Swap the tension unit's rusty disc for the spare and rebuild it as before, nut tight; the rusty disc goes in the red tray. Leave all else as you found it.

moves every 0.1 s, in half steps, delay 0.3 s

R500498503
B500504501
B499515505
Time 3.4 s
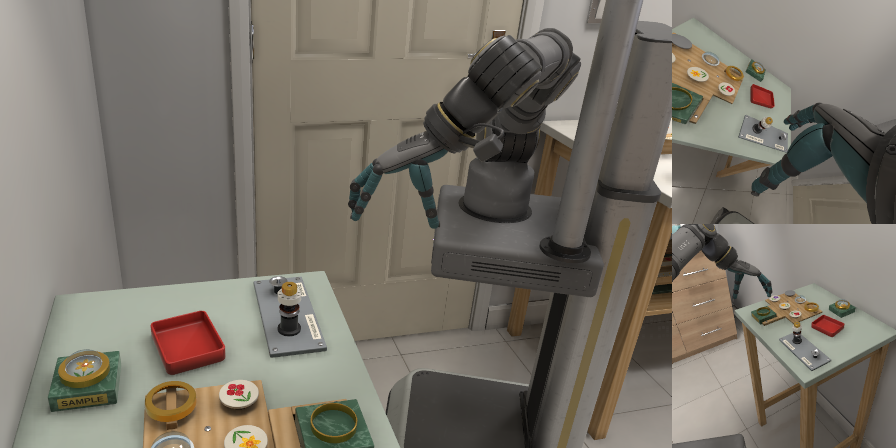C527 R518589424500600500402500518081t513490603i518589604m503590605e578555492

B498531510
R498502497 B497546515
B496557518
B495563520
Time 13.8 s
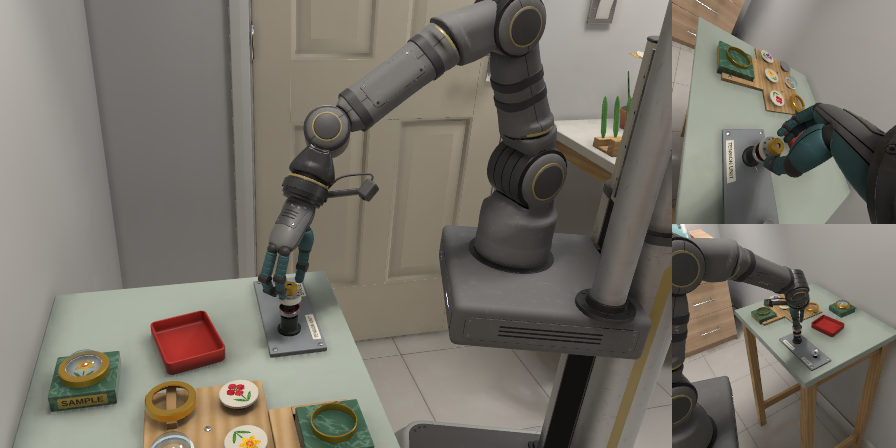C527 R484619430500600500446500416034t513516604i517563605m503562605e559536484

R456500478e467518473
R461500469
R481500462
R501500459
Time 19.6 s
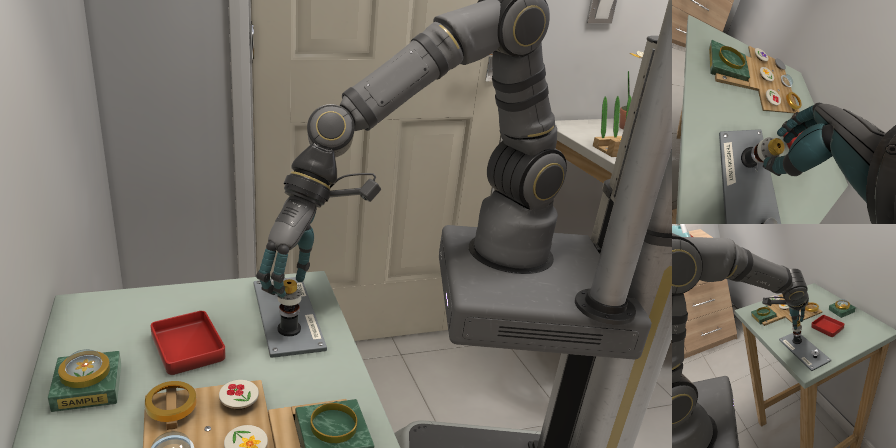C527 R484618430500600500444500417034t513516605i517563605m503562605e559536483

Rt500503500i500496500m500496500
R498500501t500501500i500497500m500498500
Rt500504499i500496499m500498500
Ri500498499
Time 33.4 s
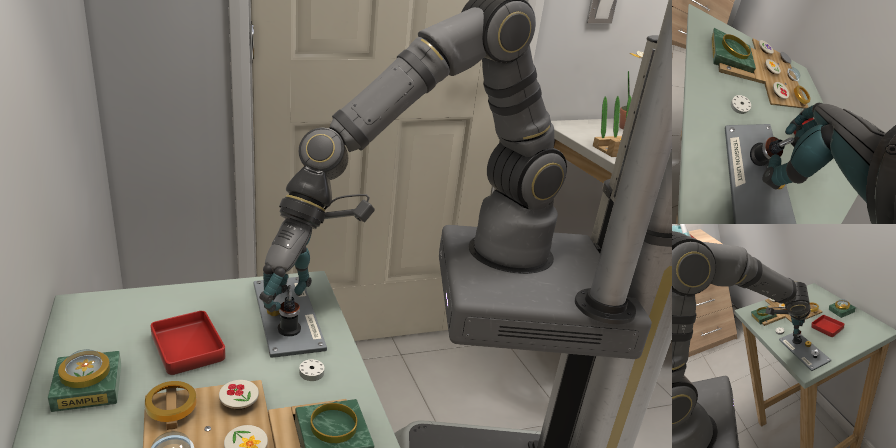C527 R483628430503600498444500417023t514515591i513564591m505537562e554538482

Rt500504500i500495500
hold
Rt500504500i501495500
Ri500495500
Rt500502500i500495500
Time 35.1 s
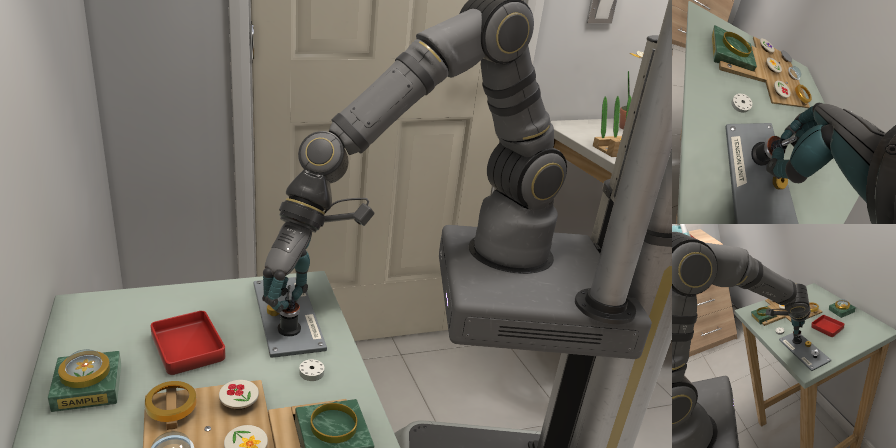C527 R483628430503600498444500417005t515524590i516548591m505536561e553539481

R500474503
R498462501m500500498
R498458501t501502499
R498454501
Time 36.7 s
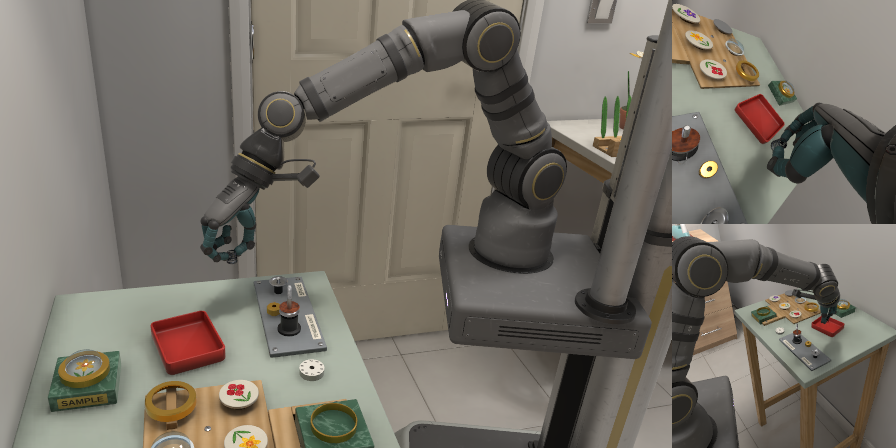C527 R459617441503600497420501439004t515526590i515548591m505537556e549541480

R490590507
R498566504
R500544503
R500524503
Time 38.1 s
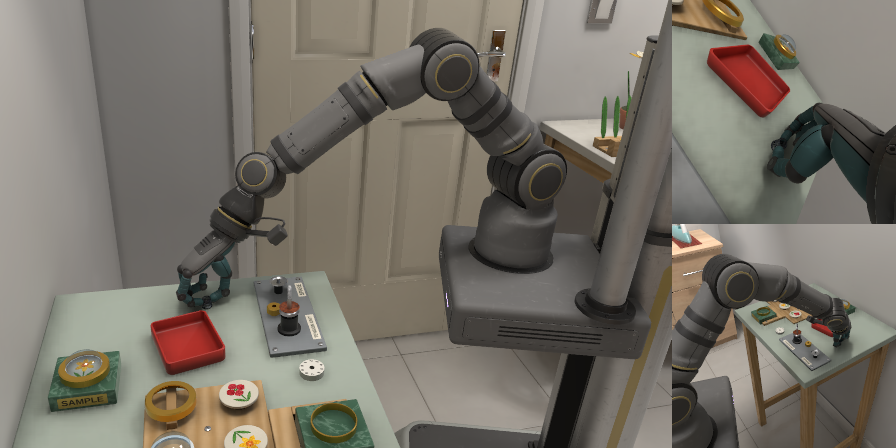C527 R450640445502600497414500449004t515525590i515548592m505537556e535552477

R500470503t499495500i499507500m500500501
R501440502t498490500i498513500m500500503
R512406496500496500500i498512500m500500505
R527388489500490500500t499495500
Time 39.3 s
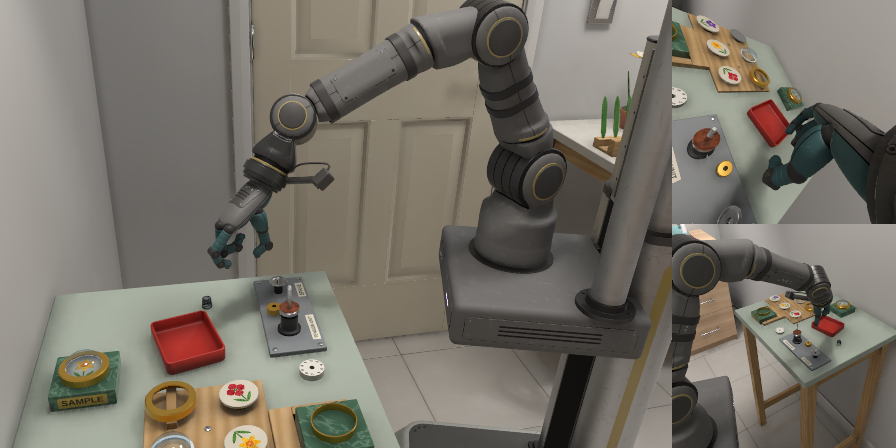C527 R469616437502600498429500430024t514514591i513564592m505536562e552540481

R533554487
R516564495
R504562499
R498550501
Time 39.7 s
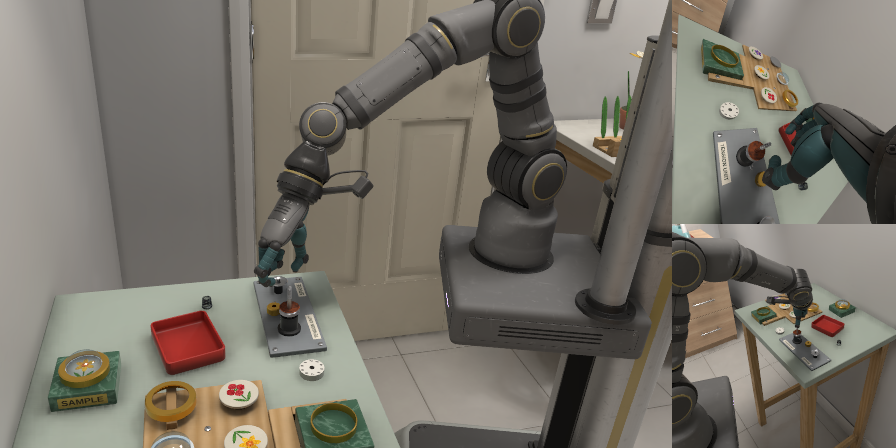C527 R482619431502600498443500418024t514514591i513564592m505536562e557537483

R498532501
hold
R500504503
R500500503
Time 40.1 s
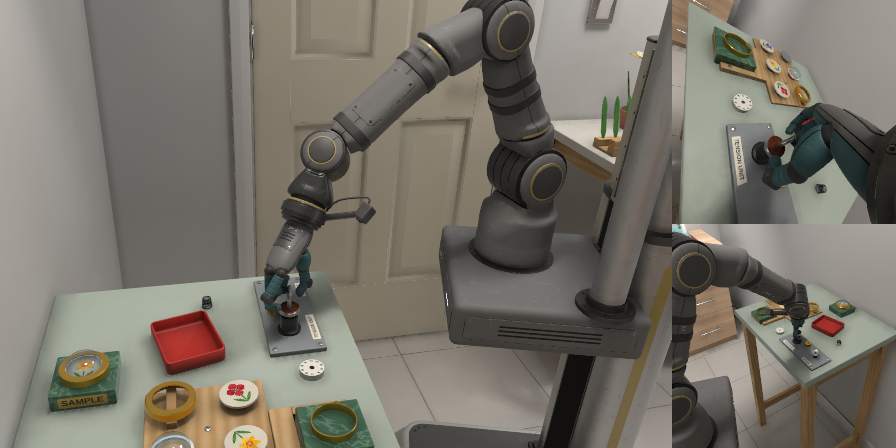C527 R483629430503600498444500417024t514514591i513564592m505536562e554538482

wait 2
Rt500505500i501495500
R498500501
Ri500495500
Ri500495500
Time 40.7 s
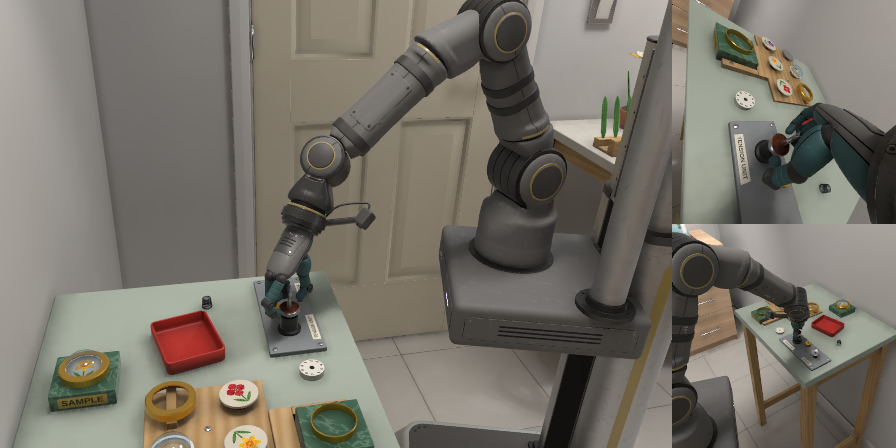C527 R484630430503600498444500417024t514514591i513564592m505536562e553539482

hold
Rt500502500
Rt501503500i500500499
Rt500499500i500499500
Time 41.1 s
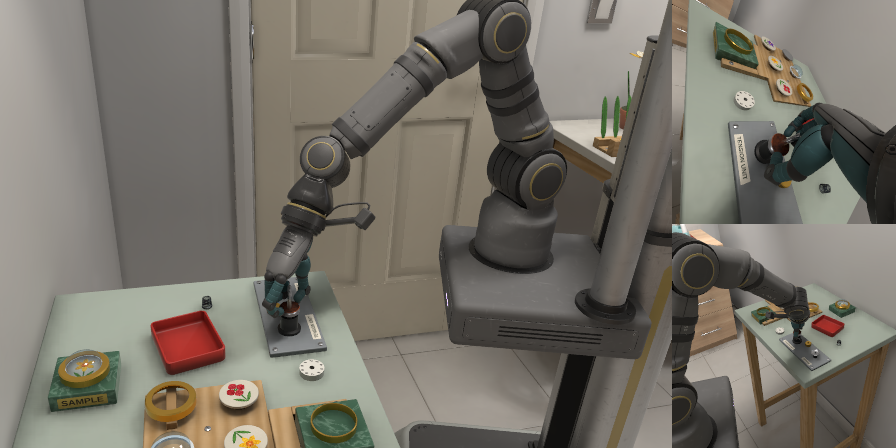C527 R483630430503600498444500417016t514519591i514558592m505536562e553539482

Rt500501499i501496499m500500499
Rt500502499i501495499m500500497
Rt500503499i501495498
Rt500503499m500500497
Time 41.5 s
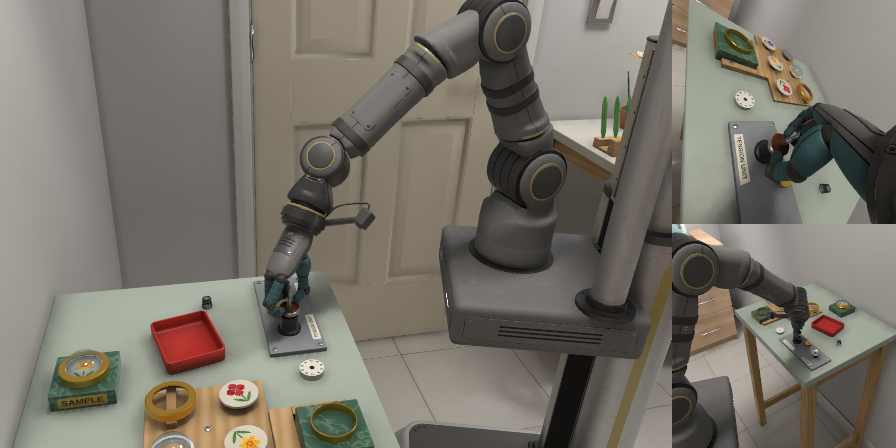C527 R483630430503600498444500417015t514519591i514557592m505536562e553539482

R498498501m500500497
R498496501
R498494501500498500500m500500497
R500490503
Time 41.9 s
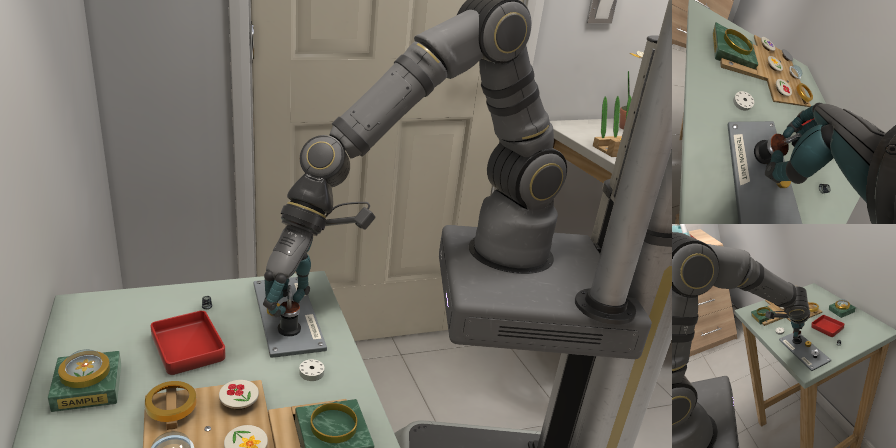C527 R483630430503600498444500417013t514520590i515556591m505536558e553539482

R500480503
R500470503
R500460500
R500456500
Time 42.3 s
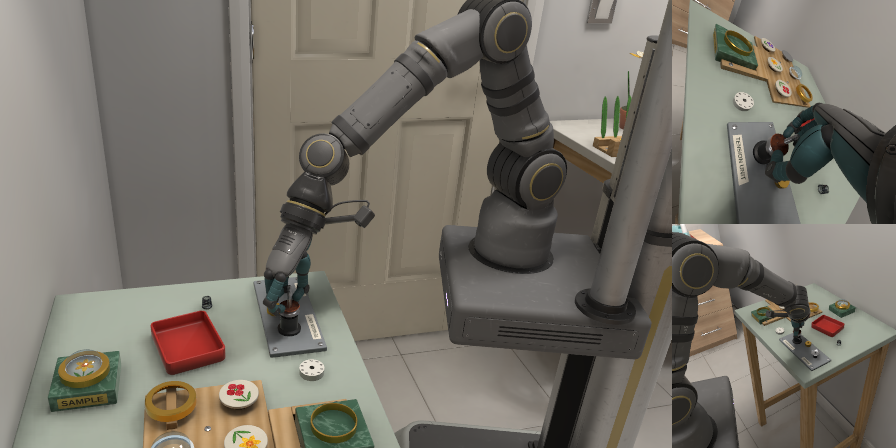C527 R483629430503600498444500417013t514521591i515556591m505537555e553539482

R500452500
R496450501
R476456495500494500500
R452464486500486500500
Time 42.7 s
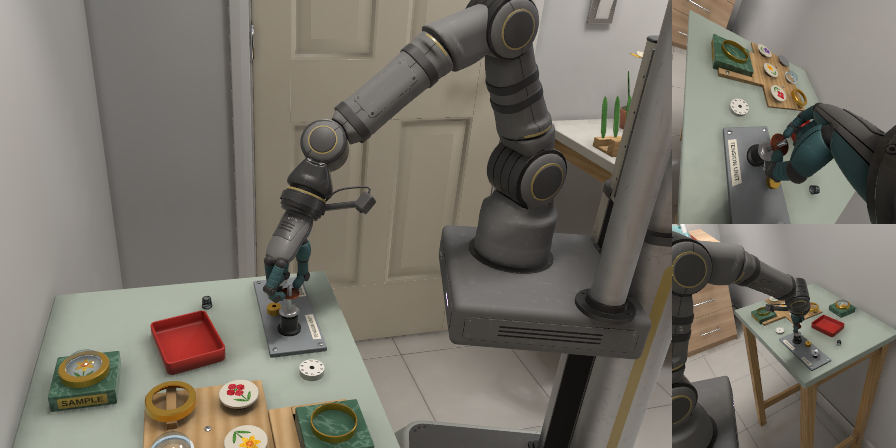C527 R483623430503600498444500417013t514521591i515556592m505537555e555538483

R419478476500476500500e433536468
R396490468500470500500
R379502463500464500500
R373514461500464500500
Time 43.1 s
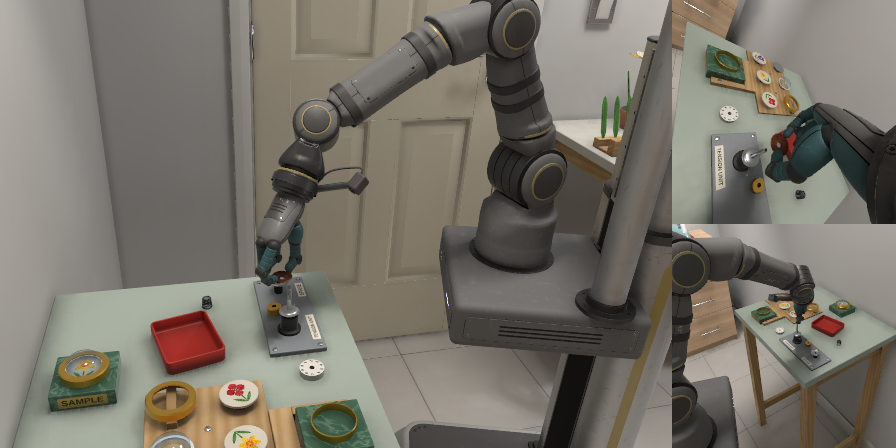C527 R479616429503600498448500415013t514521591i515556592m505537555e556537483

R383538465500466500500
R401562469498472501500
R437576483498482501500
R466574491
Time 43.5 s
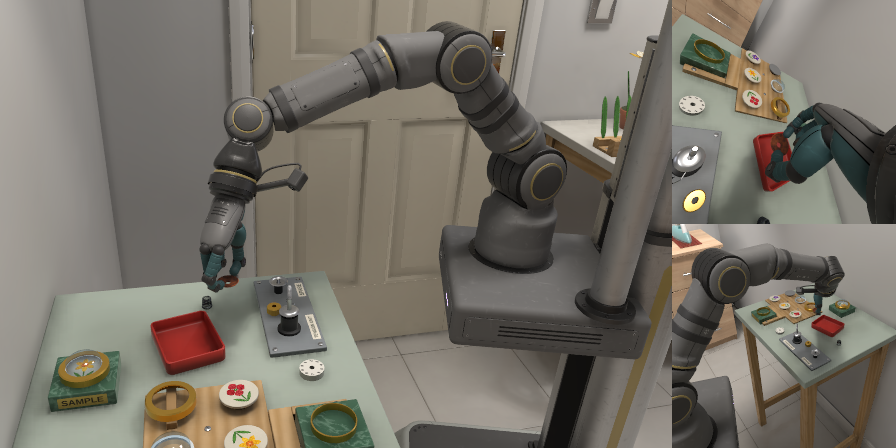C527 R461617423504600500465501406013t514521591i515556592m505537555e539549476

R489552498
hold
R498508501498500501500
R498500501
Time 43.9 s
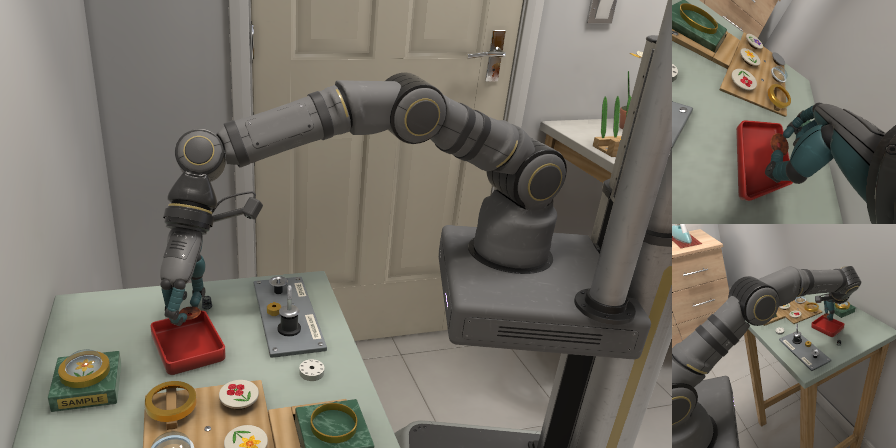C527 R450628420504600500475501403013t514521591i515556592m505537555e525567473

hold
hold
R499516498500498500500
R496534495500496500500
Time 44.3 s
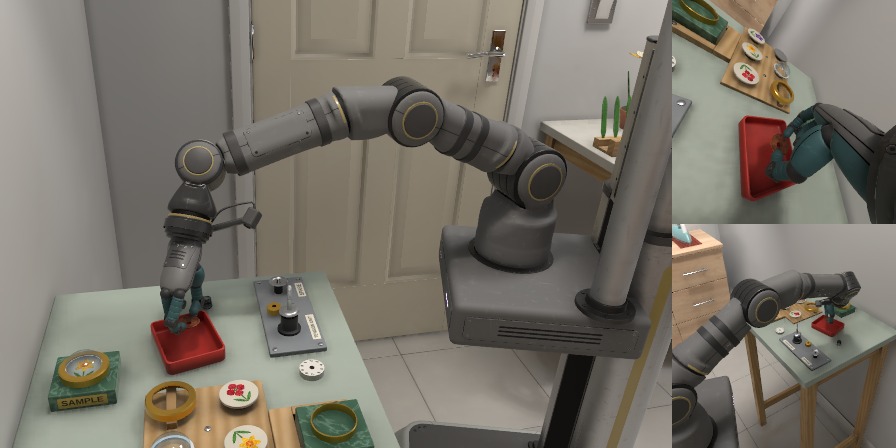C527 R450631420504600499475500403013t514521591i515556592m505537555e524568473

R496548495
R498550497500496500500
R498536501
hold
hold
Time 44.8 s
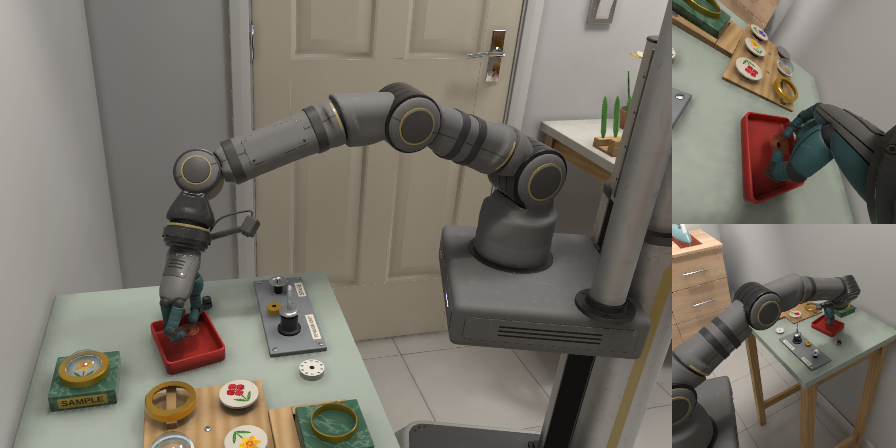C527 R449635419504600499476500403013t514521591i515556592m505537555e523571472

hold
hold
Rt500502499i500497499
R501498502500502500500t499500500i500499500
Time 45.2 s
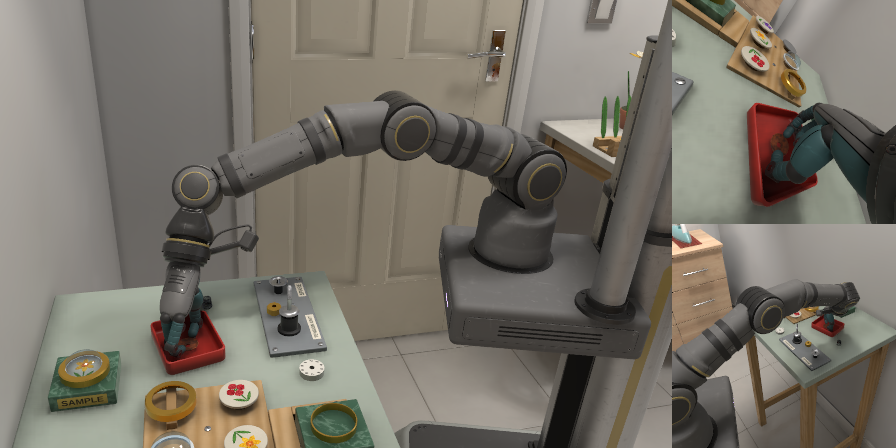C527 R449639419504600499477500403013t514521591i515556592m505537555e522574472

Rt500499500i500501500
R501498502500500500500t500498500i500502500
Rt500497500i500503500
R501494502t499494500i499506500m500500502
R500470503i499506500m500500505
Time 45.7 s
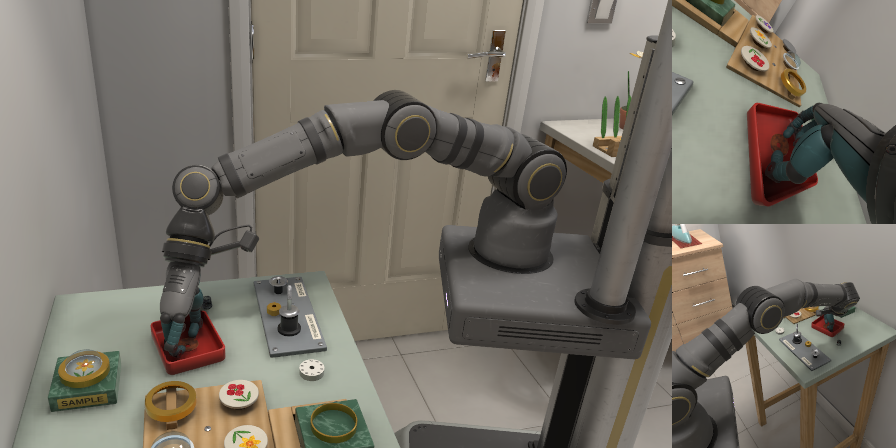C527 R449639419504600499477500403014t514520591i514557592m505537555e522573472

R504442509500502500500m500500505
R520424530500508500500t500499500m500500504
R542420556500516500500m500500503
R564440582500524500500e579372541
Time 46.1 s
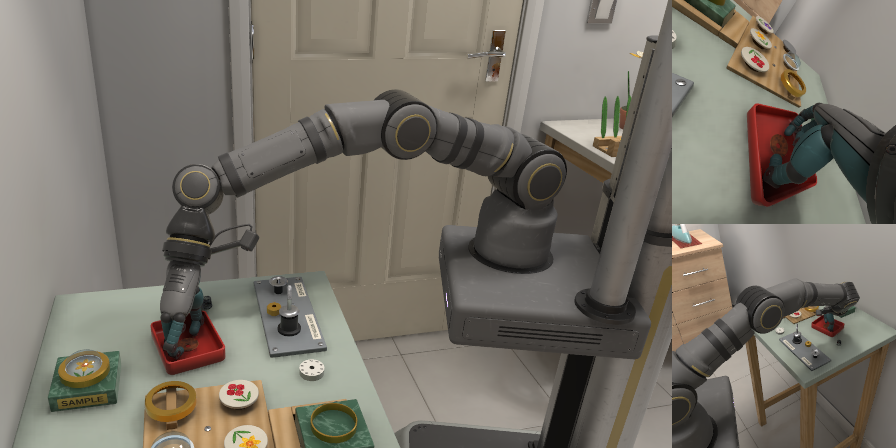C527 R449639419504600499477500403022t513515591i514562592m505536557e522573472

R578462599500528500500e591376547
R584482607500530500500e593394547
R585494609499530498500
R581504604500530497500
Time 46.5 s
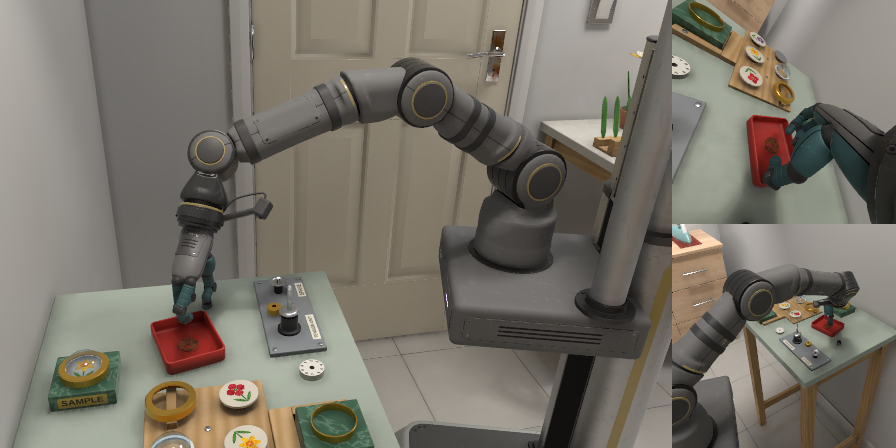C527 R454627425503600499471500404024t513514591i513564592m505536562e529559476

R575514596500528497500
R564530582502524499500
R552546569502518499500
R534552545502512499500
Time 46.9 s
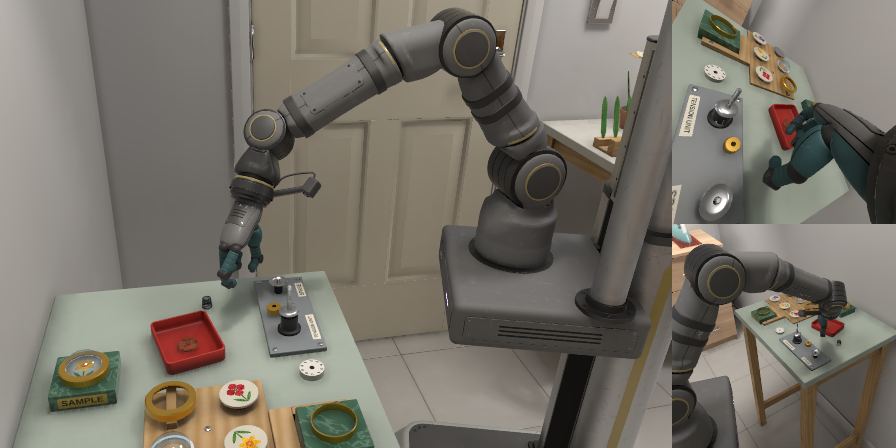C527 R468625442502600498455499411024t513514591i513564592m505536562e544543484

R518546524
R506530508
hold
hold
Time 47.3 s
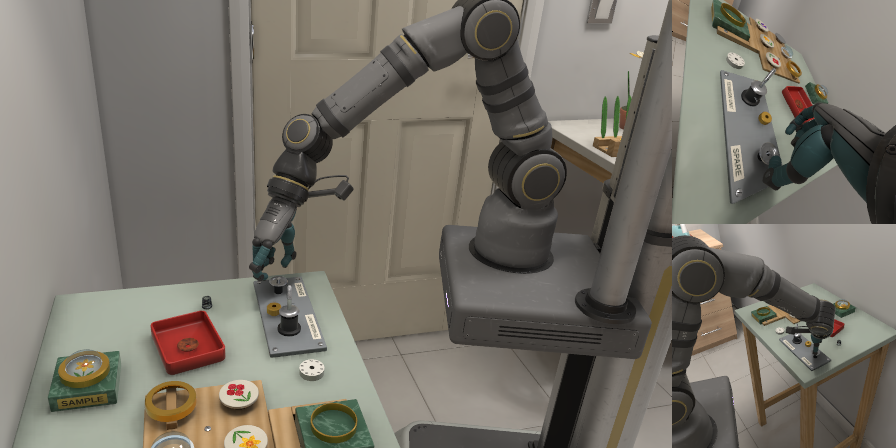C527 R477631454503600498445500417024t513514591i513564592m505536562e551539488

hold
hold
R497500500t501505500i501495500
R494502499
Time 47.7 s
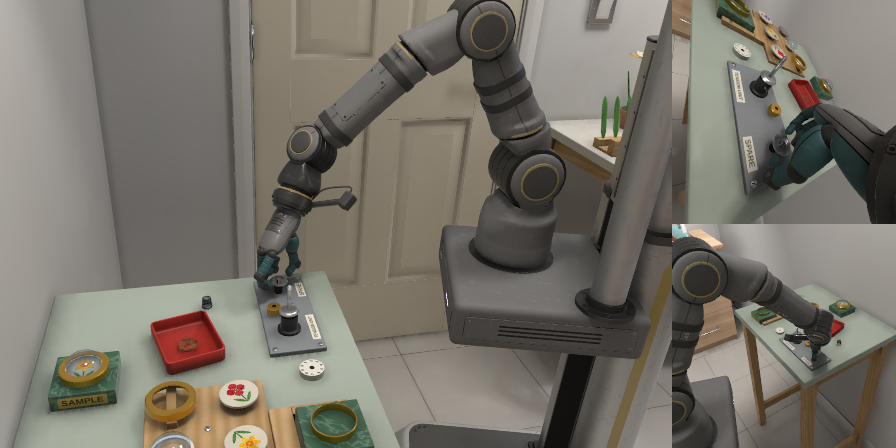C527 R478635454503600498444500417024t513514591i513564592m505536562e549539489

Ri501495500
Ri500495500
Rt500501500
Rt500502500
Rt499500499i500499499
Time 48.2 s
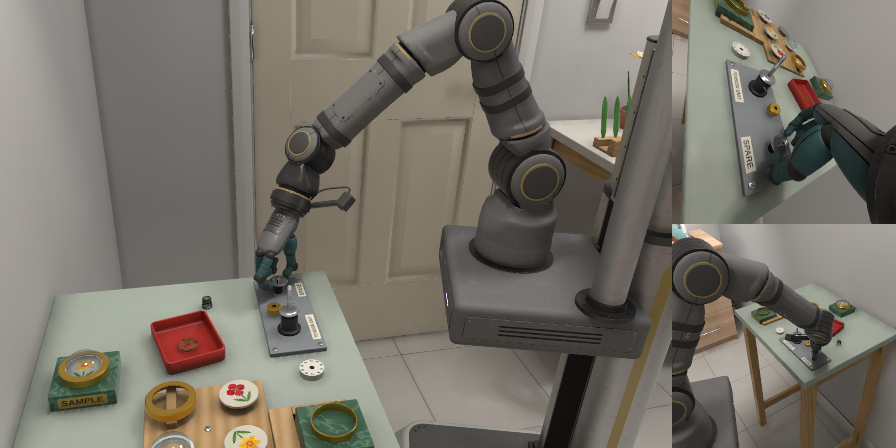C527 R477635454503600498444500417016t514519591i514559592m505536562e549540488

Rt500502499i501496498m500500498
Rm500500497
Rt501504499i501496499
Rm500500497
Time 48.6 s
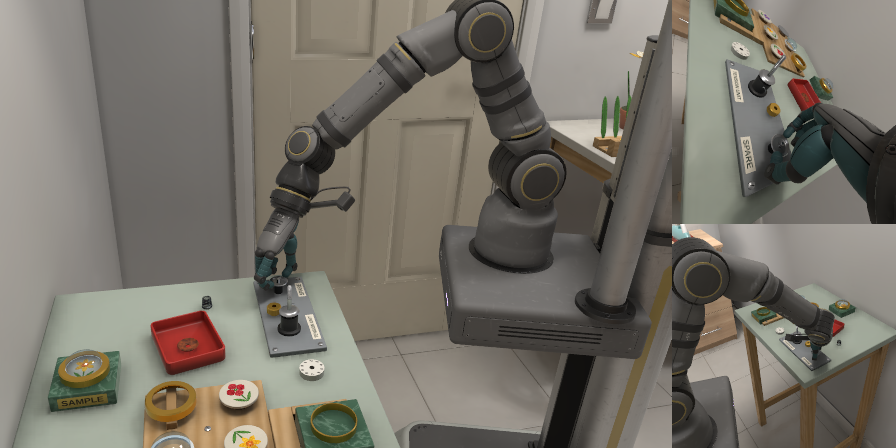C527 R477635454503600498444500417015t514519590i514557592m505536562e549540488

Rt500503499i500496499
R500500500m500500497
R500498500
R500494500
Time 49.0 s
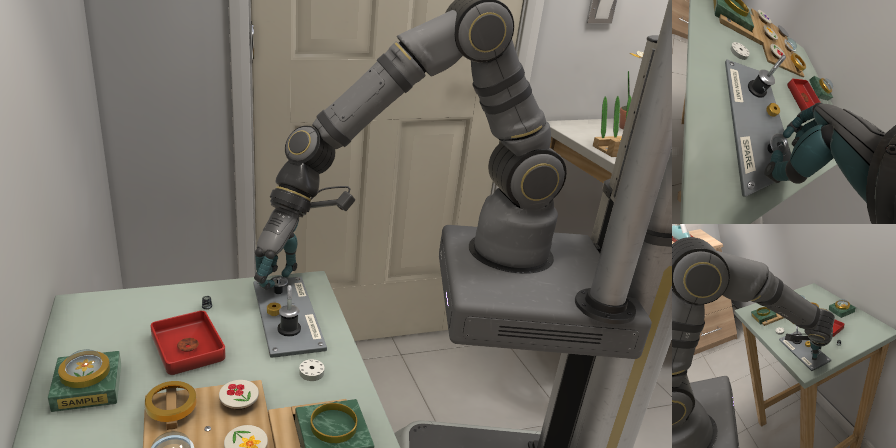C527 R477635454503600498444500417013t514520590i515556591m505536558e549540488

R501488502m500501498
R500466503
R500438500
R503412488
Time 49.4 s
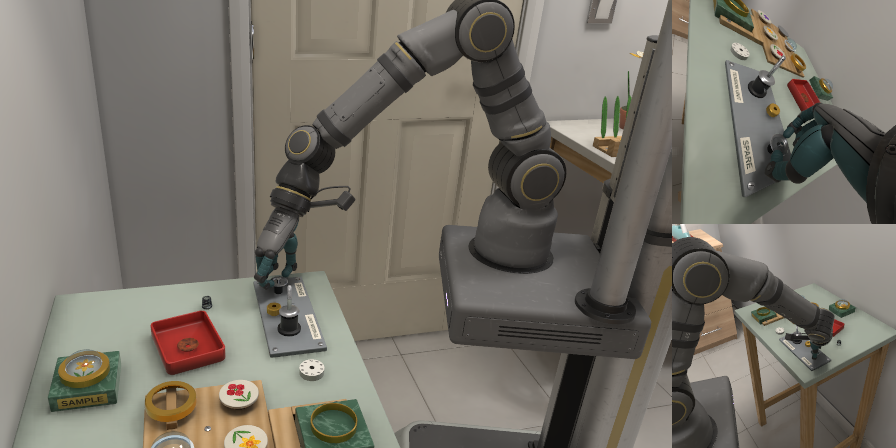C527 R477634454503600498444500417013t514521591i514556592m505536556e549540488

R508400471
R517416440
R524444412
R527472397
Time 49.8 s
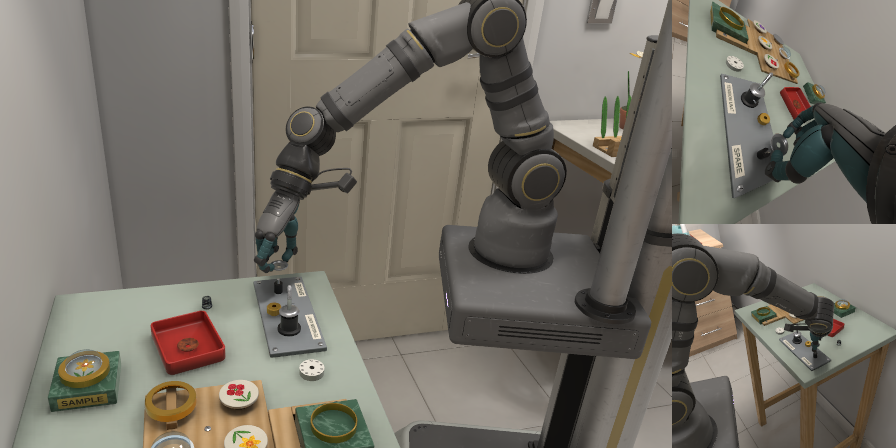C527 R477625453503600498444500417014t514521591i514556592m505537554e553538489

R527492399
R522508420
R517520442
R509520468
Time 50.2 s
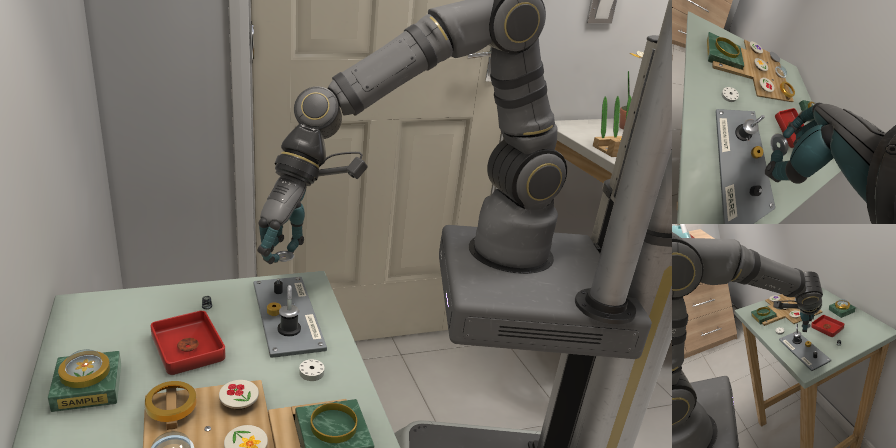C527 R481616440503600499444501417014t514521591i514556592m505537554e559536487

hold
R502504496
hold
hold
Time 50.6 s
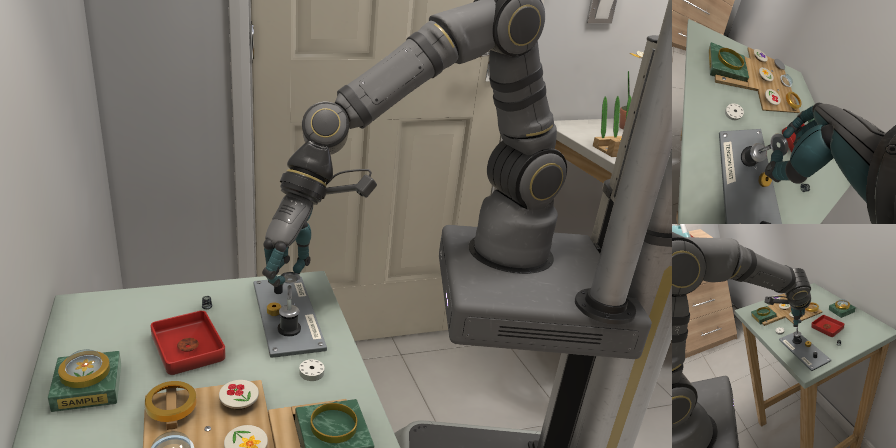C527 R483618430503600499444500417014t514521591i514556592m505537554e558536484

hold
R498500504
R498502504
R498506504
R497508502
R498512501
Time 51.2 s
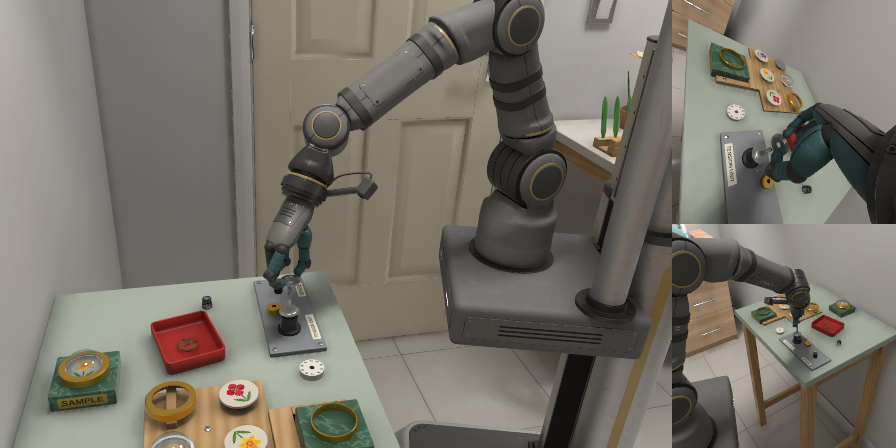C527 R484619430503600498444500417014t514521591i514556592m505537554e558536484

R498512501
R501514502
R500514503
R500514503
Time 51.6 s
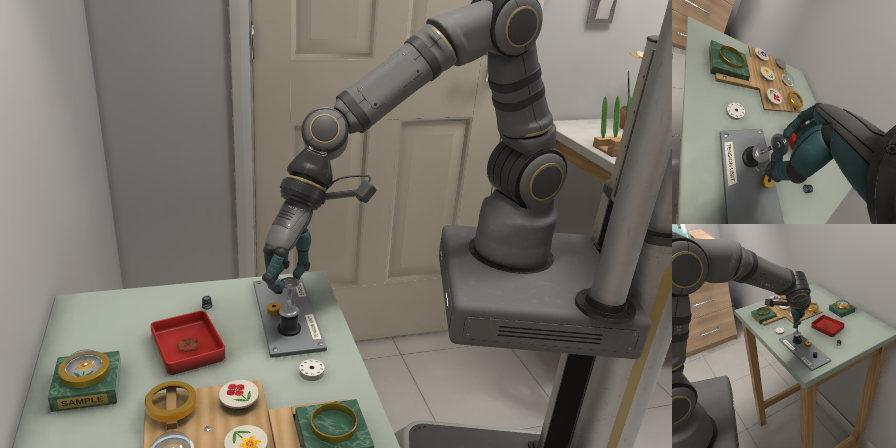C527 R483620430503600498444500417014t514521591i514556592m505537554e557537484

R498514501
R498514501
R500516503
R501516502
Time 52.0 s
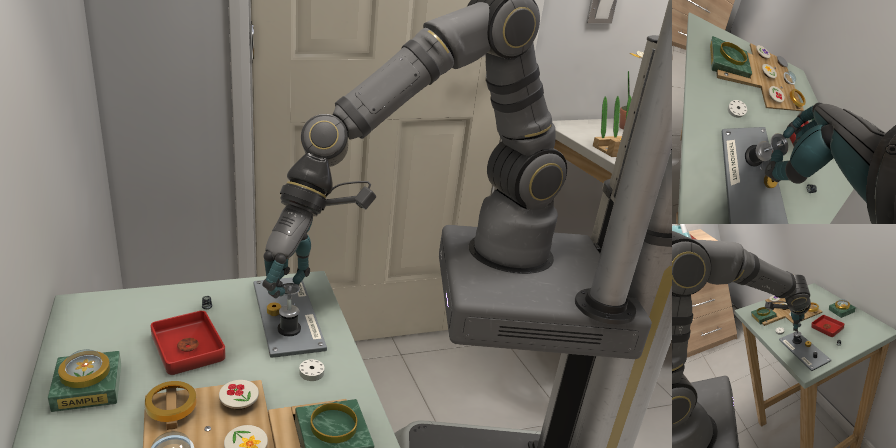C527 R483622430503600498444500417013t514521591i514557592m505537554e556537484

R501514502
R498514501
R500514503
R500516503
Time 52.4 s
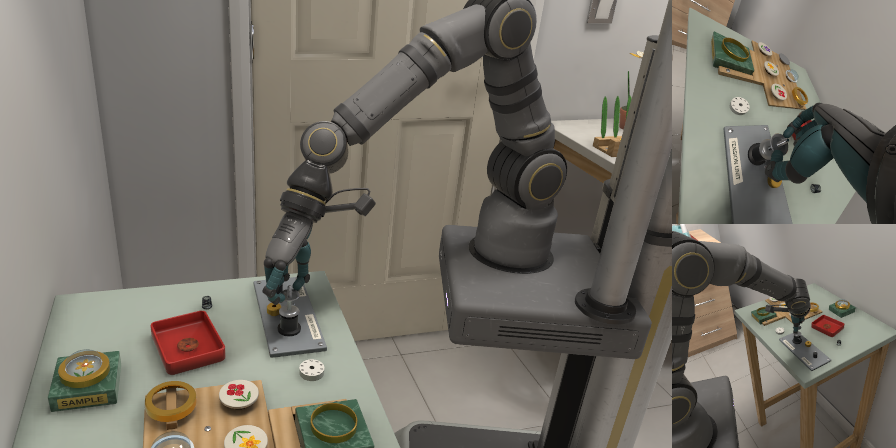C527 R483625430503600498444500417013t514521591i514557592m505537554e555538483

R500516503
R500514503
R500512503
R501508502
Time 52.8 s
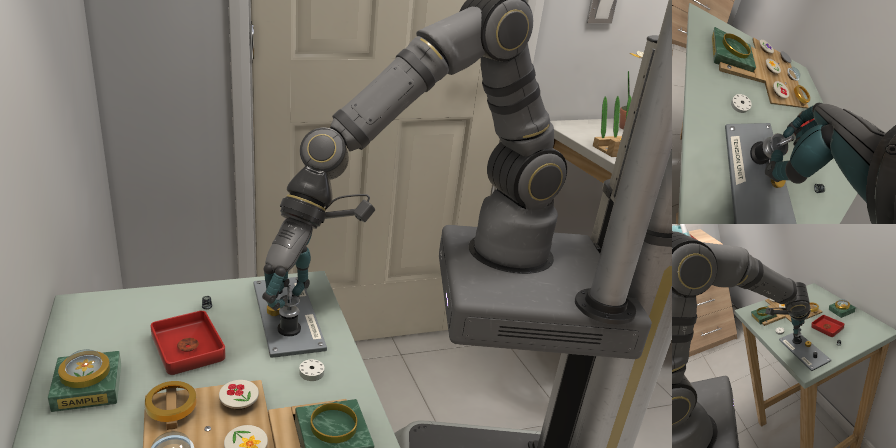C527 R483627430503600498444500417013t514521591i514557592m505537554e554538483

hold
hold
R498500501
hold
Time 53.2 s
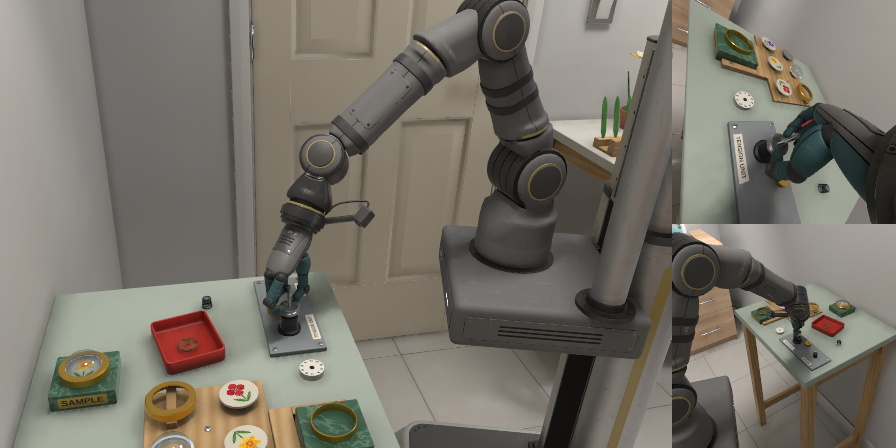C527 R483630430503600498444500417013t514521591i514557592m505537554e552539483

hold
hold
Rt500501500i500498500
Rt500499500i500501500
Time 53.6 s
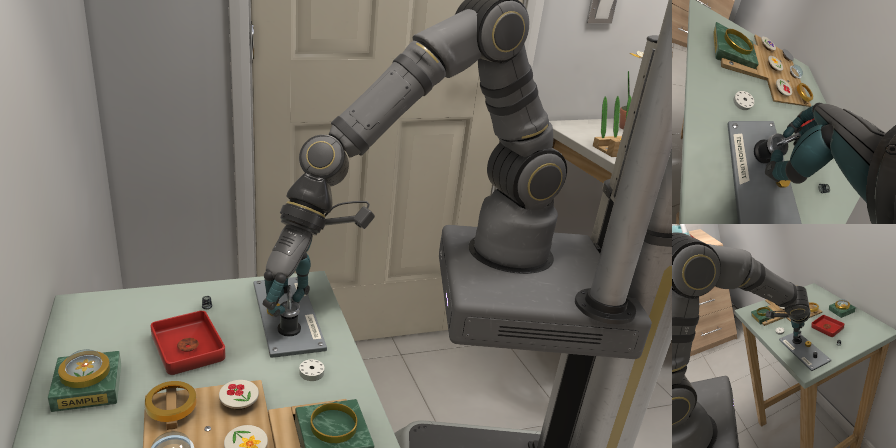C527 R483630430503600498444500417013t514521591i514557592m505537554e552539483

hold
Rt500498500i500502500
R500496503t500497500i500503500
R500478503i500503500
R500456503m500499504
R498434501m500500505
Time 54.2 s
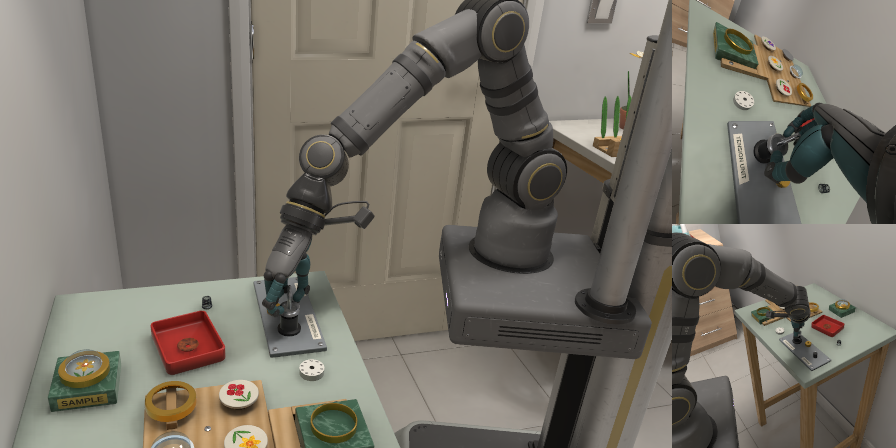C527 R483630430503600498444500417016t514519591i514558592m505537554e552539483

R497428502t499500500m500500505
R477438513500508500500m500500504
R454456522500518500500
R425476534500530500500m500500502
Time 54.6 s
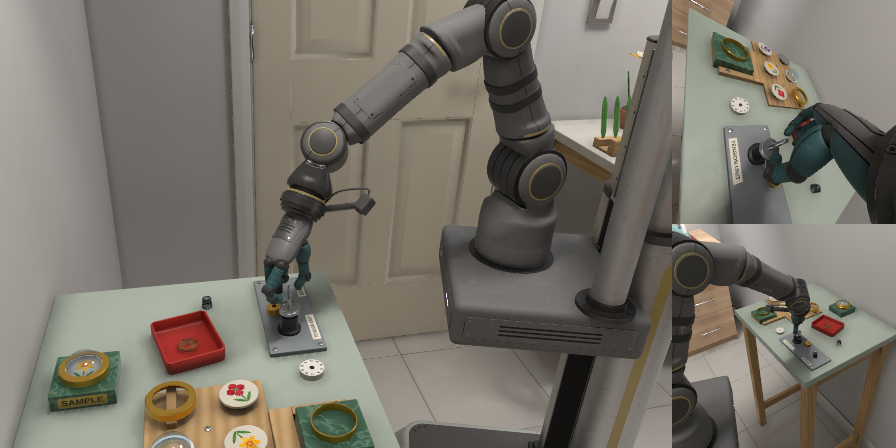C527 R483623430503600498444500417019t514517591i514561592m505537558e555538484

R404490542500538500500
R387502550500544500500
R381510555500546500500e445532474
R387532553498544501500
